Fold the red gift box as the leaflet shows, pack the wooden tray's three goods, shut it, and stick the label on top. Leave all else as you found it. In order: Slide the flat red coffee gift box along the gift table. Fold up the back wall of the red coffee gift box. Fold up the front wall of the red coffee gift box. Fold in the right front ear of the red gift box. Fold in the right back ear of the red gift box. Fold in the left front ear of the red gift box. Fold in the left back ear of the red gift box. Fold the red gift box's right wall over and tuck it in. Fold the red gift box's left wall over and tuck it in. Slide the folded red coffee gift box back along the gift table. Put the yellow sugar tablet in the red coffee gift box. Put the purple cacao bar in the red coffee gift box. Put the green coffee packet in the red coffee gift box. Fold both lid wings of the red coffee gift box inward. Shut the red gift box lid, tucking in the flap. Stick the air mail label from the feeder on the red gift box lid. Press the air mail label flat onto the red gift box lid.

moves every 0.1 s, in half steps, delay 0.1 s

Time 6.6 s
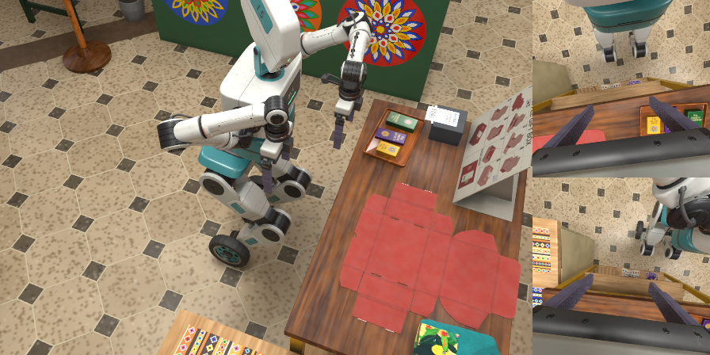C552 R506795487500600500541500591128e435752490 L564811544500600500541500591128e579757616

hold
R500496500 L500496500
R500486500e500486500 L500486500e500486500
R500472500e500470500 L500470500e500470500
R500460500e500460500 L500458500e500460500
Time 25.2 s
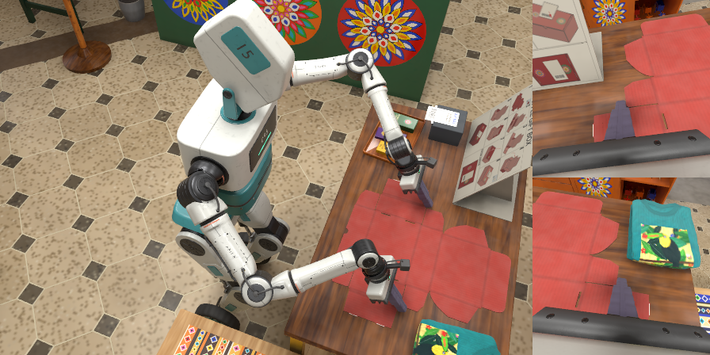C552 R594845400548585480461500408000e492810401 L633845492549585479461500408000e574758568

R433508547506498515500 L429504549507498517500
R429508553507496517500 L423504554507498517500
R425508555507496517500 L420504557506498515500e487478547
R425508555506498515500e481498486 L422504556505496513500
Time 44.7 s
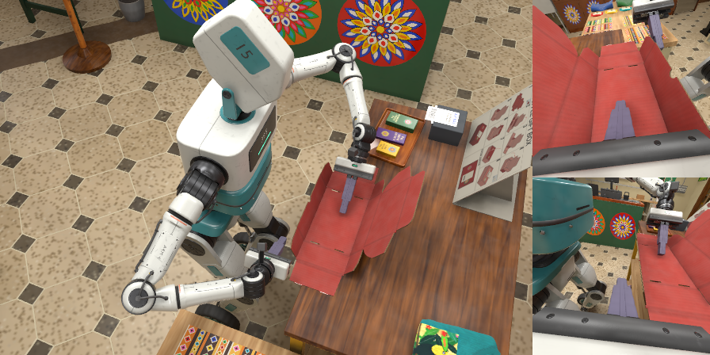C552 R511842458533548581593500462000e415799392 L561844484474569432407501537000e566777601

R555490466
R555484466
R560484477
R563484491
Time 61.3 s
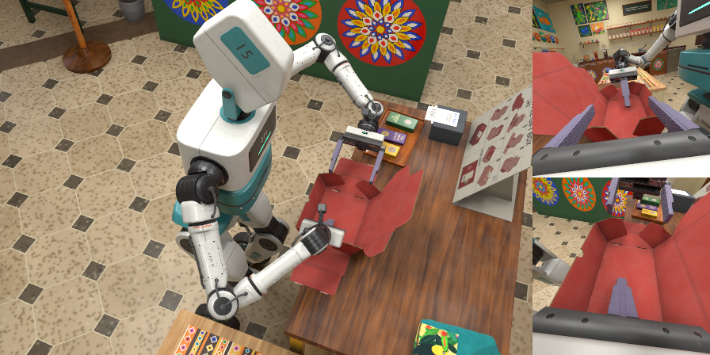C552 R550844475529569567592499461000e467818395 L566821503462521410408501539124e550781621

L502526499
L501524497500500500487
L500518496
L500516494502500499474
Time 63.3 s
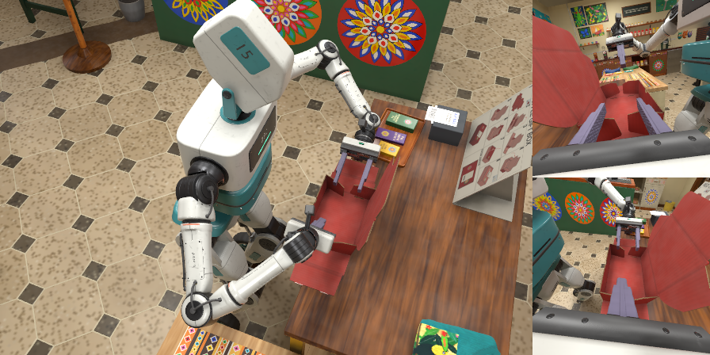C552 R538810453533562571589504455000e455803383 L564827498462519409408502539071e552785617

R472436449536520503500e401452491
R472454458533520506500e408464501
R471464460532520509500e430508520
R465478463537522511500e446568546
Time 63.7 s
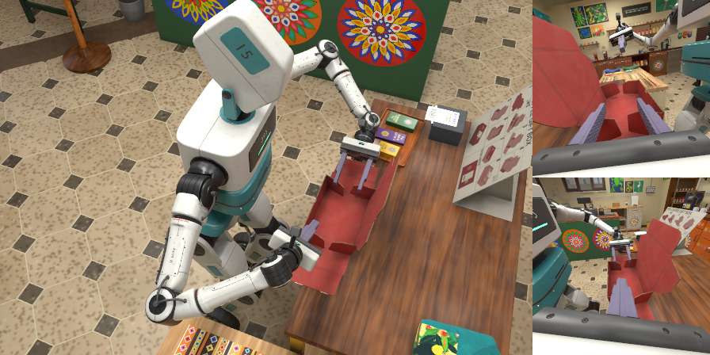C552 R531796442543544579581519445000e435794382 L564827498462519409408502539071e552785617

R456494462541524516500e441596568
R450512462545528520500
R449534465547532526500
R449554471548532528500
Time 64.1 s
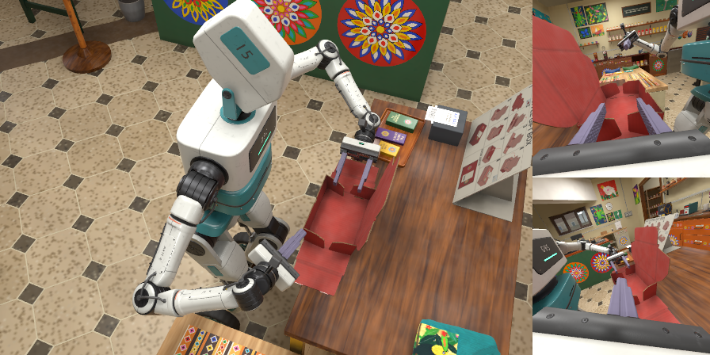C552 R521796434556524580565547440000e421810395 L564827498462519409408502539071e552785617

R453570480548532528500
R460582486548530528500
R468590490546530528500
R475594493544528527500e460514601
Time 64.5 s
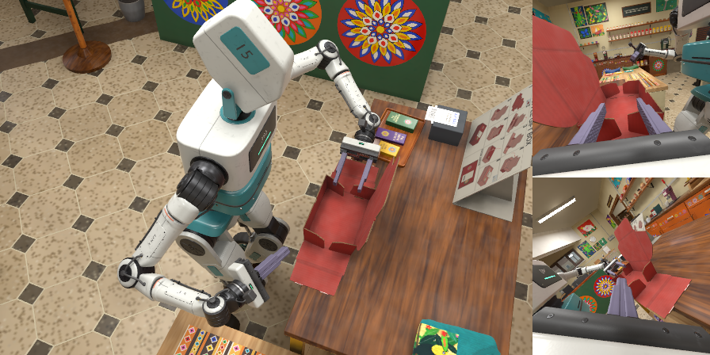C552 R511811429571509570539578451000e404820420 L564827498462519409408502539071e552785617

R482598494541528526500e474512593
R492602497540528524500
R499602498541528522500
R506602500541528520500
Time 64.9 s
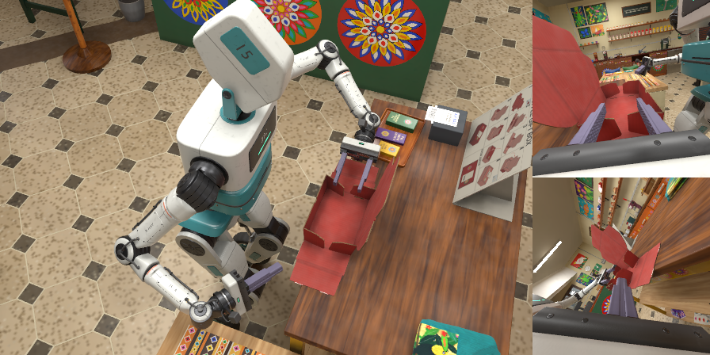C552 R507833428584502554514596475000e397823441 L564827498462519409408502539071e552785617

R513604499540528518500
R514586498532522515500
R511542500515512509500
R504510500
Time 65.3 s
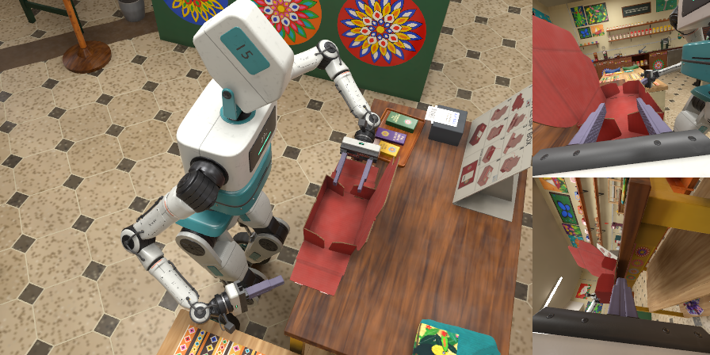C552 R509852428592499538501600501000e399826453 L564827498462519409408502539071e552785617

hold
hold
hold
hold
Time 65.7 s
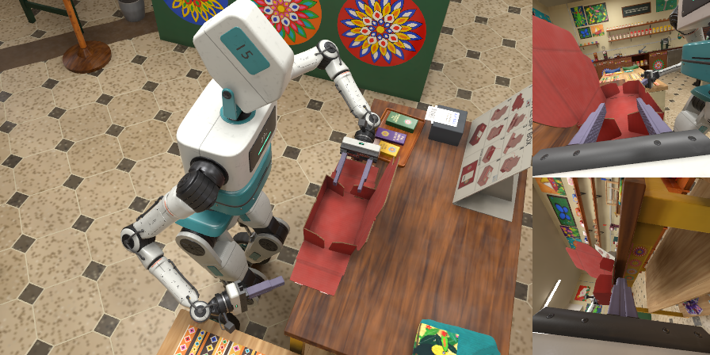C552 R509852428593500538500600500000e399826454 L564827498462519409408502539071e552785617

R524500501 L502522506504500500495
R547498504 L500522506
R554492504 L499522507506500500493
R547484504500500500500 L496518506504500500494
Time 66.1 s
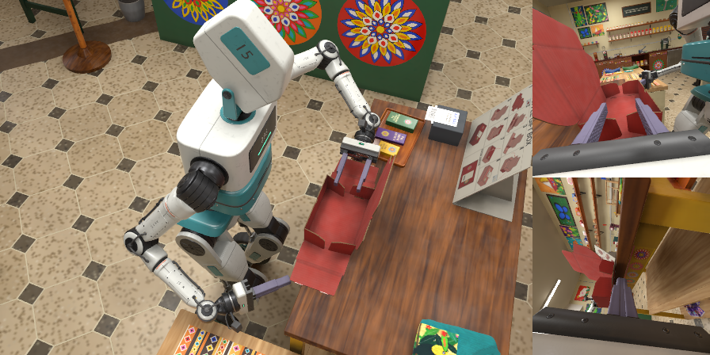C552 R516852429593500538500600500000e401828453 L564828498462519409408501539063e552786617

R528462506
R513442510500500500513
R507438517498498501500 L498514505504500498500
R512442523496496502540
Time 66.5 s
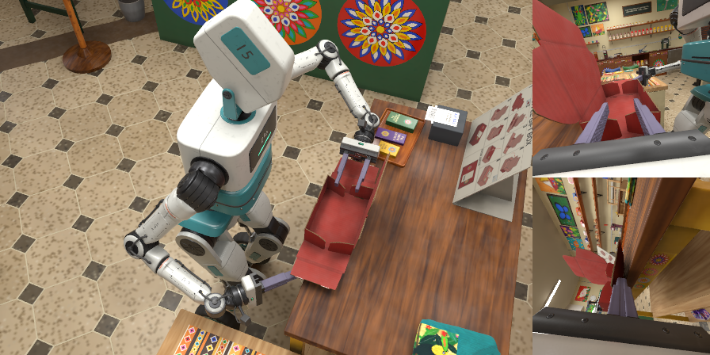C552 R521842430593500538500600500000e401828450 L563828498462519409408501539058e552785618

R518450534493492503533e492492482
R525458544491488504534
R531466550487486505500
R537474552486484508508
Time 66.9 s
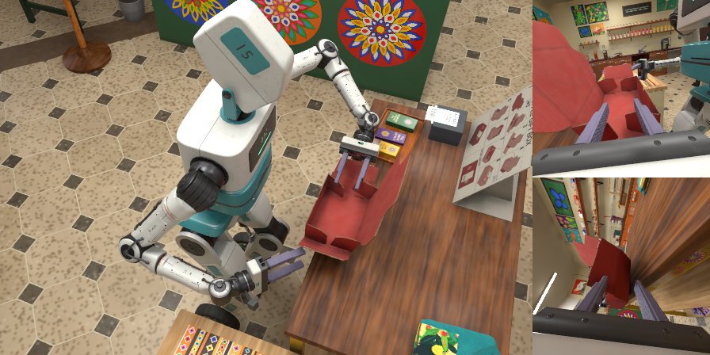C552 R525832438590506544497600493063e399826445 L563828498462519409408501539058e552785618

R536478555488482507500
R534482555489480509503
R529486555486478512500
R525492550482476514500
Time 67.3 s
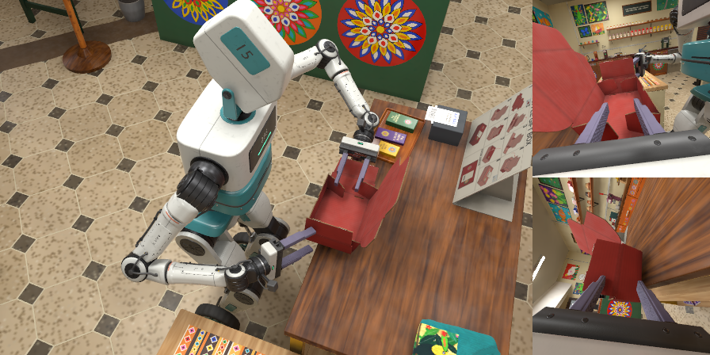C552 R533827451581516556492598483073e404825430 L563828498463520409408501538058e552785618

R518502543477476518500e567490405
R512510534471474523504e580482404
R509512527465476525500e595476405
R508514520461480527500e608476416
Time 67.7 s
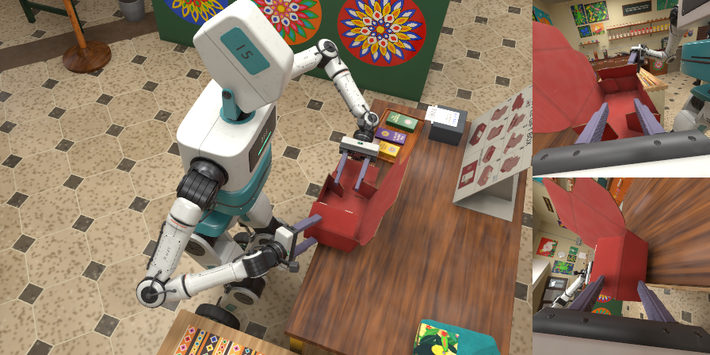C552 R536827459566539564484591461076e418822408 L563828498462520409408501539059e552785618

R508514514462484529500e621482437
R509516511462488529500e633488460
R508518510460490529500e641494481
R506520510460490529493
